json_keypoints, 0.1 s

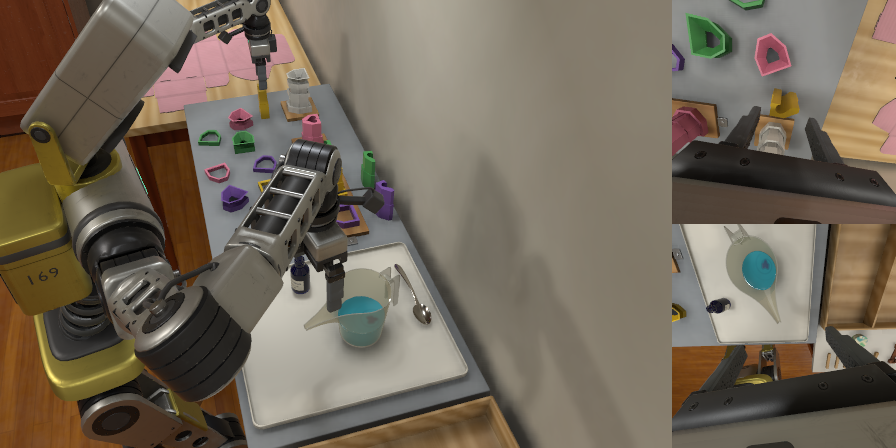R 295 -276 1122, 0 0 -100, 0 -100 0, 110. L 523 525 974, 0 0 -100, 27 96 0, 63. Base. Camera 45 -815 1806, 33 63 -70, 89 -46 1
{"right": {"points": [294.5, -275.7, 1241.7, 294.6, -210.6, 1121.7, 294.6, -340.6, 1121.6]}, "left": {"points": [523.3, 525.4, 1093.8, 534.3, 565.5, 973.8, 511.7, 485.2, 973.9]}, "base": [0.0, 0.0, 0.000]}

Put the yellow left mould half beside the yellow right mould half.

{"left": {"points": [523.3, 525.4, 1092.4, 534.4, 565.4, 972.3, 511.7, 485.2, 972.4]}, "base": [-0.1, 0.0, 0.000]}
